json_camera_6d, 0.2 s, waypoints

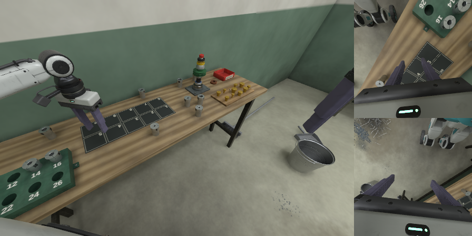R 360 27 275, 0 72 70, -98 -14 15, 128. L -327 39 534, -1 72 70, -98 -14 14, 58. Base. Camera 537, 0 -72 -70
{"right": {"position": [0.360, 0.027, 0.275], "rotation": [-0.206, 0.683, -0.701, -0.979, -0.144, 0.147], "gripper": 0.128}, "left": {"position": [-0.327, 0.039, 0.534], "rotation": [-0.202, 0.680, -0.705, -0.979, -0.144, 0.142], "gripper": 0.058}, "base": [0.000, 0.000, 0.000]}

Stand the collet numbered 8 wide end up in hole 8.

{"right": {"position": [0.360, 0.027, 0.275], "rotation": [-0.206, 0.683, -0.701, -0.979, -0.145, 0.147], "gripper": 0.128}, "left": {"position": [-0.281, 0.025, 0.549], "rotation": [-0.203, 0.683, -0.702, -0.979, -0.142, 0.146], "gripper": 0.058}, "base": [-0.001, 0.000, 0.001]}
